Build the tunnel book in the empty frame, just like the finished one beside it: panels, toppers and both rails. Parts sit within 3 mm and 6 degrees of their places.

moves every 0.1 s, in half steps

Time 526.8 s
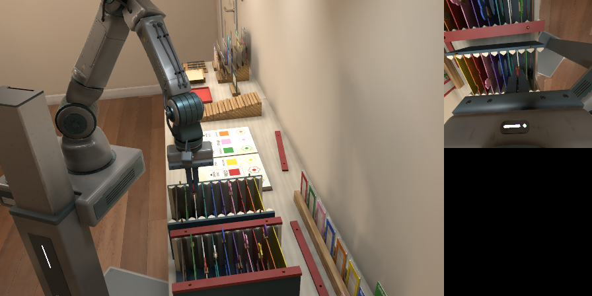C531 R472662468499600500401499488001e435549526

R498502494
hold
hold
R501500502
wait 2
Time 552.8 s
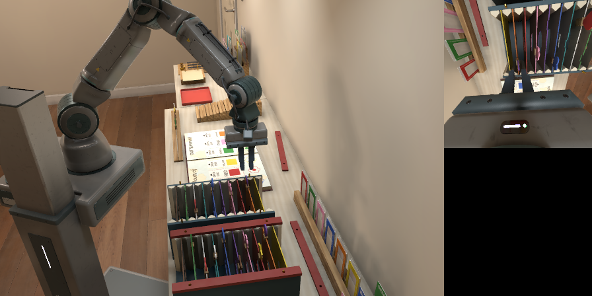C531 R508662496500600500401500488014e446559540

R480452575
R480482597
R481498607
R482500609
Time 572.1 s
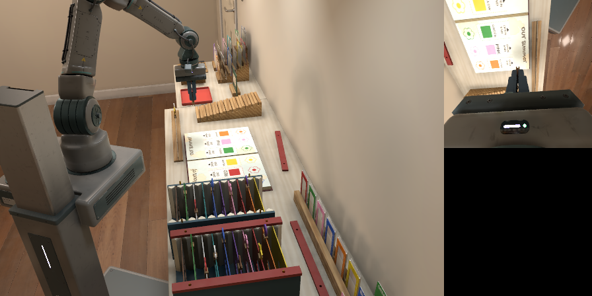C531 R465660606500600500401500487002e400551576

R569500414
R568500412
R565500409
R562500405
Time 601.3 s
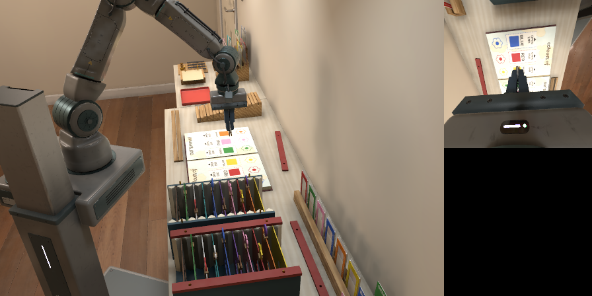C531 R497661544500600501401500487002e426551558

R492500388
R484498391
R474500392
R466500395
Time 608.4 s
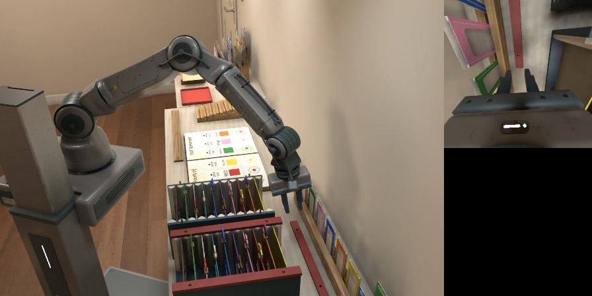C531 R541697485515599502402515487028e472590525

R500552500
R500540500
R501530502
R503524501
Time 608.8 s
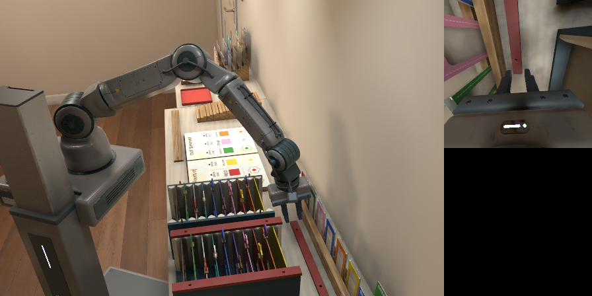C531 R542705485515599502402515487028e474595524

R504524499
R502522499
R503520501
R503510501
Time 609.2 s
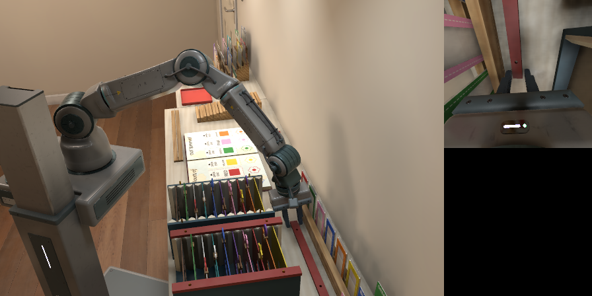C531 R542710485515599502402515487028e475599523

R500504500
hold
hold
R500502500500500500472
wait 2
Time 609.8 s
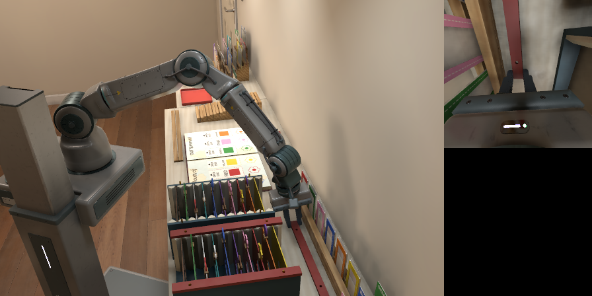C531 R542710485515599502402515487021e475599523

hold
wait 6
R498490501
R496478499
R496464499
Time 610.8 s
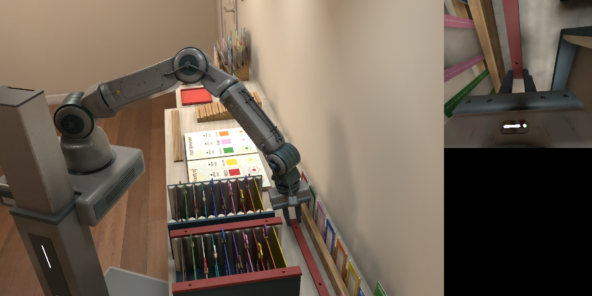C531 R542707485515599502402516487021e475597523

R496454499
R496446499
R497442499
R500452500
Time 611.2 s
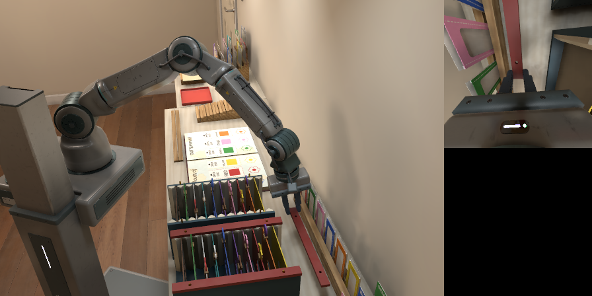C531 R541695485516599502402516487021e472590524

R500468500
R500484500
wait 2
R500500500
hold
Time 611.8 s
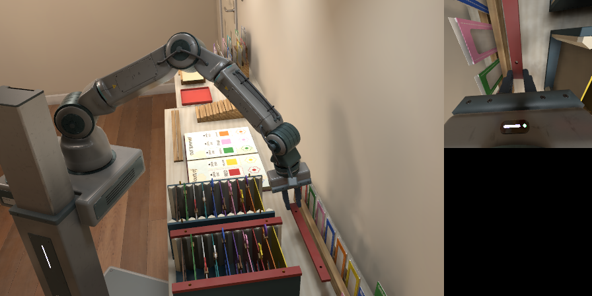C531 R541692485515599502402515487021e471588525

hold
R497482499
R493462498
R487436498
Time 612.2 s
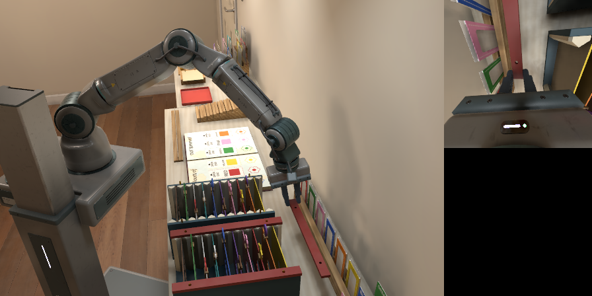C531 R540687485516599502402516487021e469585525

R481418494
R467406486
R455410480500498500500e458440507
R449434478498488501500
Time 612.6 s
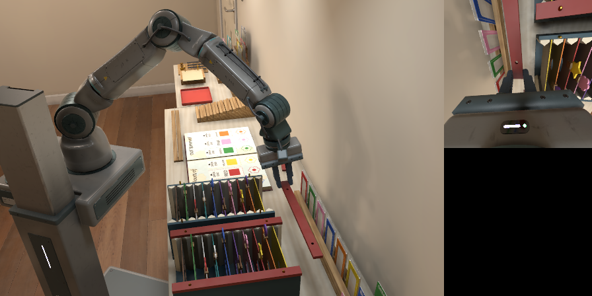C531 R533668482516599502402516485021e461573527

R450462480498478501500
R449484476499470503500
R444494475499466503500
R439500477498462501500
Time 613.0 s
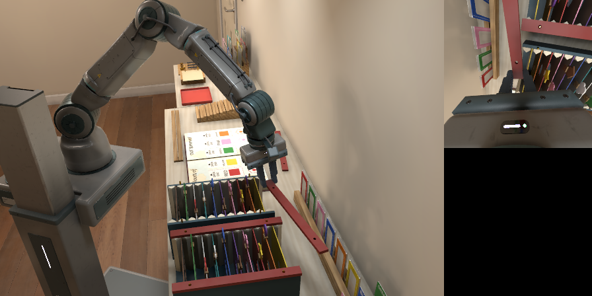C531 R523665477514599504407515466021e455565523

R436500476498462501500
R435498474499462503500
R435500474499462503500
R435500474498462501500
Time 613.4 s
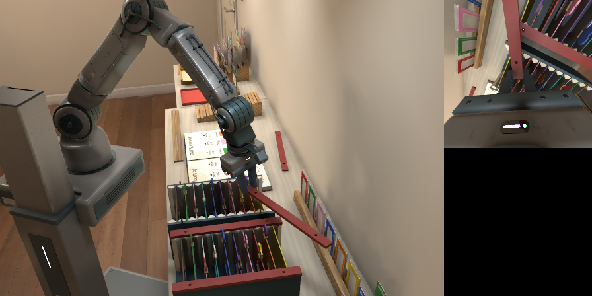C531 R507665471512599508423514438021e448559517

R435500474498462501500
R435498474499464503500
R435500474499464503500
R435500474498462501500
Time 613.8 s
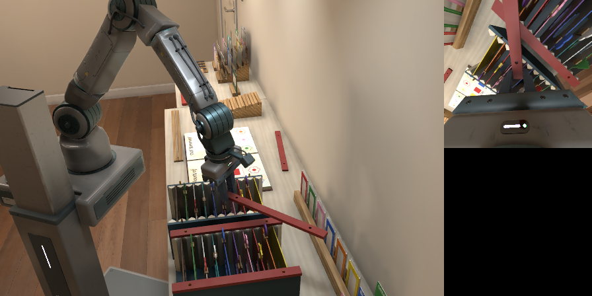C531 R493665465508599510443513419021e441555512

R435500473498462501500
R435500474499462503500
R435500474499462503500
R435500474498462501500
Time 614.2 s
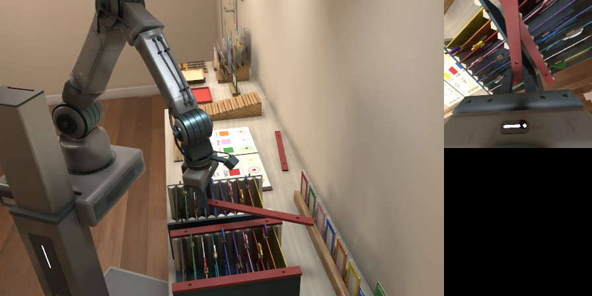C531 R479665460504599511468512406021e435552507

R434498475498462501500
R435498474499462503500
R437500474499462503500
R437500474498464501500
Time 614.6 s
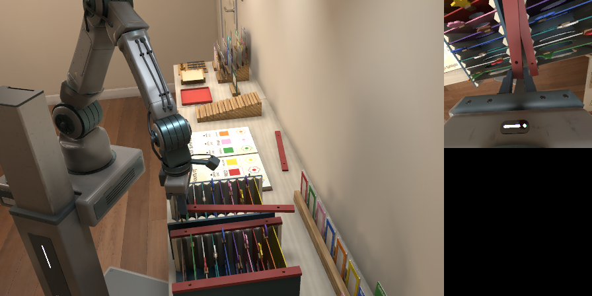C531 R465665454500599511496511401021e429549503

R442502476498466501500
R460508485500476500500
R480514490500488500500
R492510496
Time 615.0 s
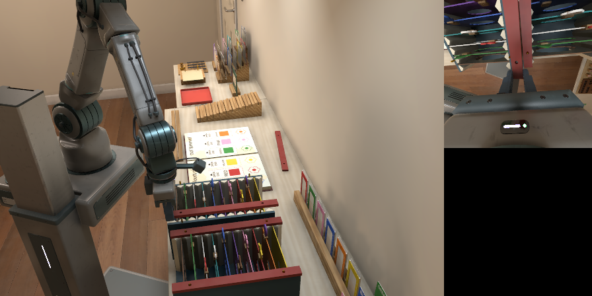C531 R458667451499599510511510401021e426548500

hold
hold
R500500500
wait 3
R499504509
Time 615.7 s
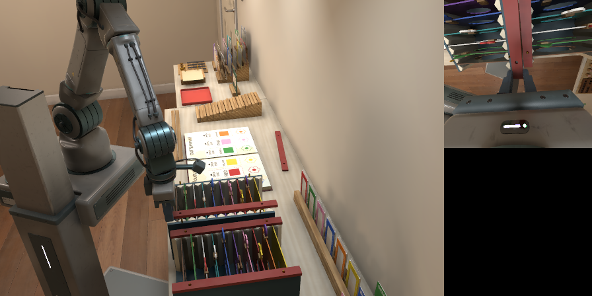C531 R458667451499599510511510401021e427549500

R498512518
R499520526
R499526528
R499528520
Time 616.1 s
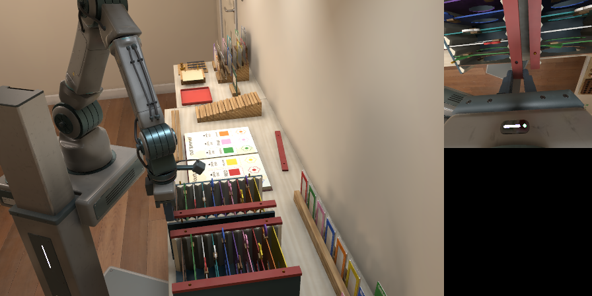C531 R458671455499599510511510401021e427549501

R499524509
hold
R500504500
R500500500500500500500
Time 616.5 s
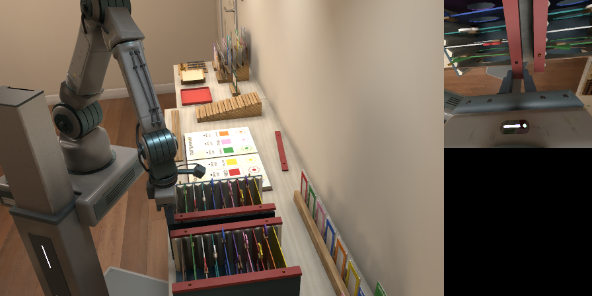C531 R457675457499599510511510401021e429550500

hold
hold
R500504500
R500508500
R500510500
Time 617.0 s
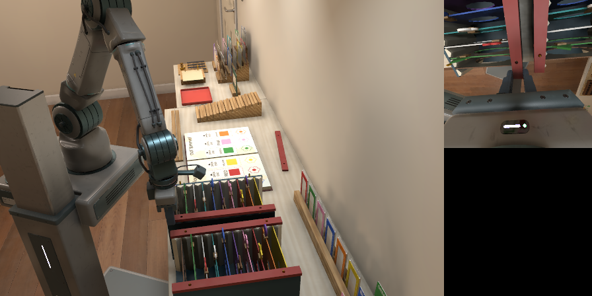C531 R457676457499599510511510401021e429550499

R499510498
hold
hold
R500500500
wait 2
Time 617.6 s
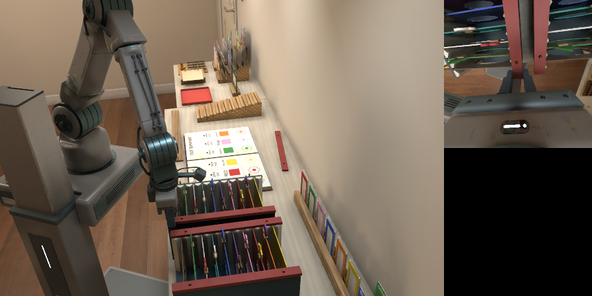C531 R457677456499599510512510401021e430551499

R500506500501502502500
R500510500
hold
hold
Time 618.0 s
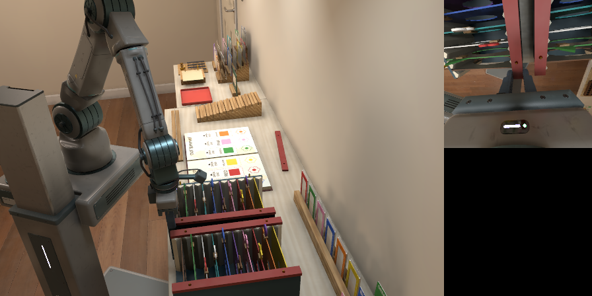C531 R457678457498599511511511401021e431552498

hold
R499502498498500501510
R499502498498500501507
R500502500
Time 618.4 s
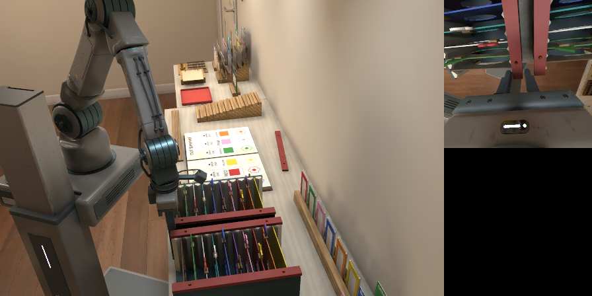C531 R457678456498599510511510401028e431552498

hold
hold
hold
R499484498
R502466499
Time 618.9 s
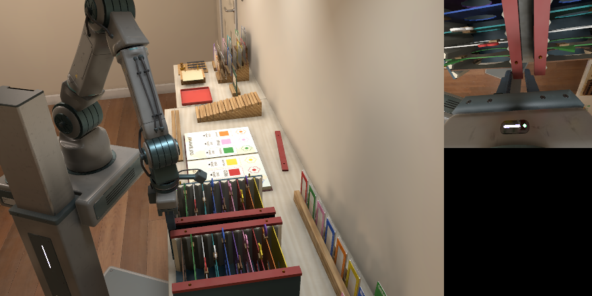C531 R457677456498599510511510401028e431551499

R509442512
R521430529500498500500
R539446548500490500500
R555472563499482498536
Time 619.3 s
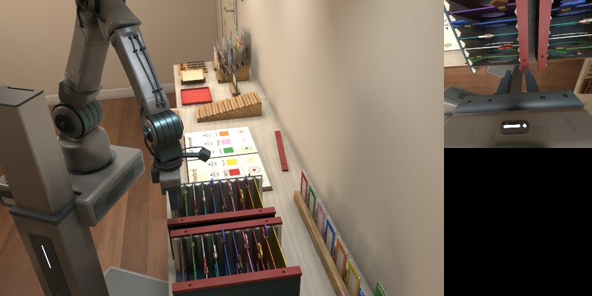C531 R462665462498600510514510401028e425546506

R569492573499476498500
R573498578499472498500
R573500580499472498500
R573500578499472498500
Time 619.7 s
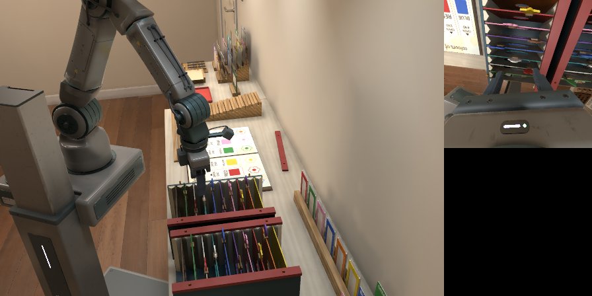C531 R477664478497600508533509406064e427546513

R571500579499472498500
R570500581499474498500
R569500584499474498500
R565500585499476498500
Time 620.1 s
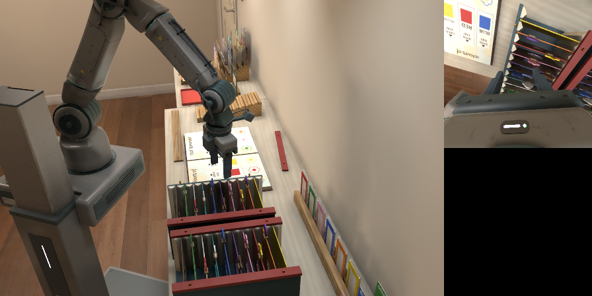C531 R492664496497600507551507415064e433548519

R560500585499472498500
R558500583499468498500
R557500586499466496500
R556500590499466496500
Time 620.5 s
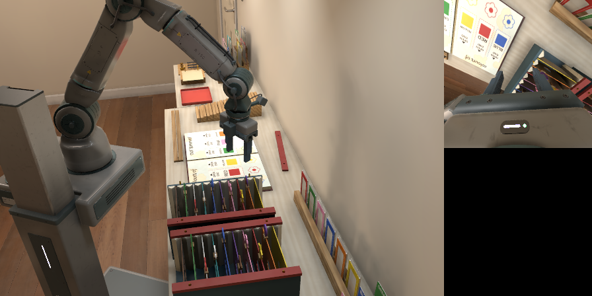C531 R504664514497600505570506428064e438551526

R552500592499468498500
R553500594499468498500
R553502594499468498500
R551500594499468496500
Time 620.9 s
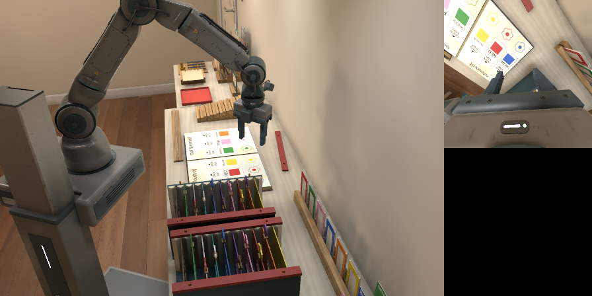C531 R516664535497600503585504447064e444556533

R551500594499468496500
R550500592499470498500
R550500592499470498500
R553500594499468496500
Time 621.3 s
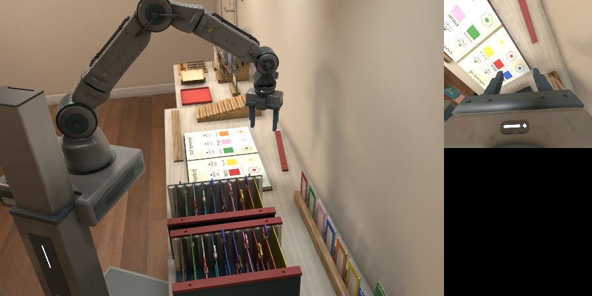C531 R526664555498600502595503469064e451564541

R551500594499468496500
R550502592499470498500
R546502586499470498500
R541502572499472498500
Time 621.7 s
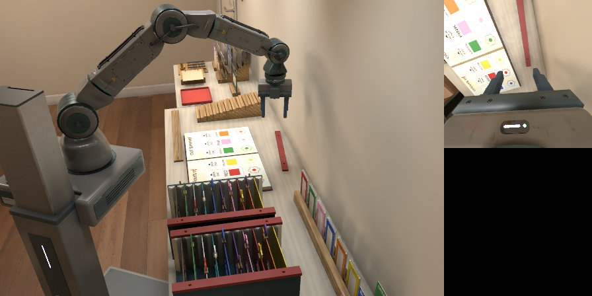C531 R537664575499600500600501492064e459575549

R528510547499482498500
R514520527
R506516511
hold
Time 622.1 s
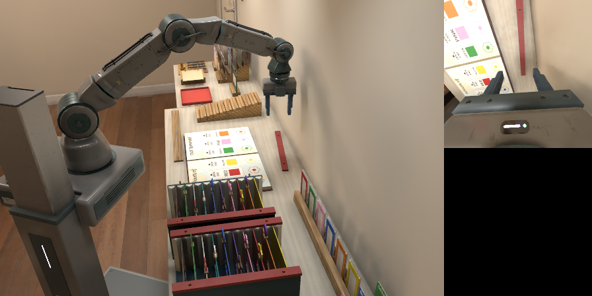C531 R541667582499600500600501500064e462582553

R499500498
hold
hold
hold
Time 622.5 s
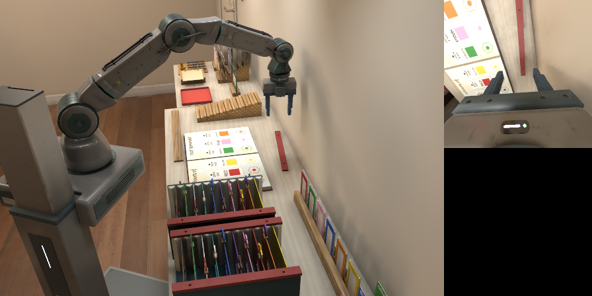C531 R541667582500600500600500500064e462582553

R504516499500500500492
R508536497
R508564497
R508582499
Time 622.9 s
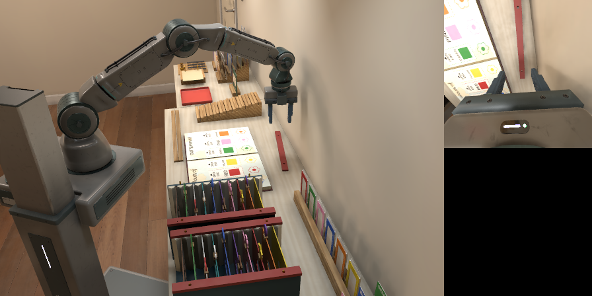C531 R542677581499600500600501500056e465586553

R504590499
R500592500
R498592501
R500590500
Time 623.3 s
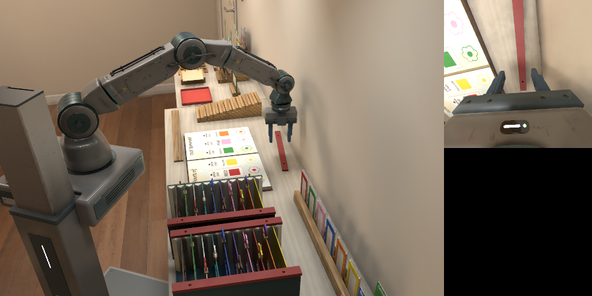C531 R542697582499600500600501500056e469596555

R500576500
R500562500
R500546500
R500534500
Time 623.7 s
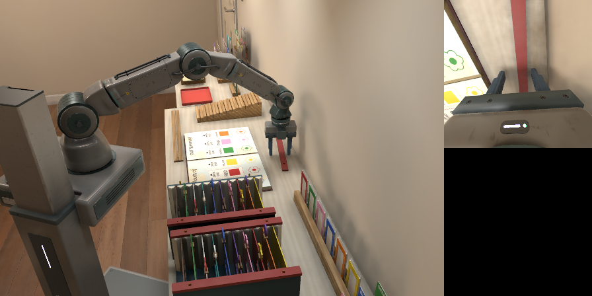C531 R542709581499600500600501500056e472604556

R500516500
R500504500
hold
R500500500500502500460
R500500500500502500460
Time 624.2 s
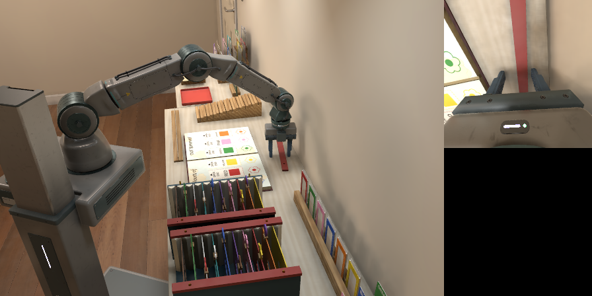C531 R543711581500600500600500499056e472606556

R500500500500500500460
R498500501500498500473
hold
hold
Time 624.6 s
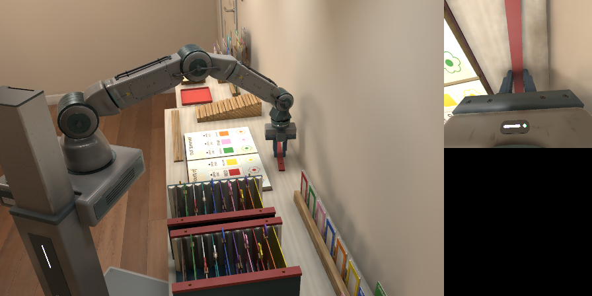C531 R542711582500600500600500500021e472606556

hold
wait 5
R500482500
R499462498
R496436495
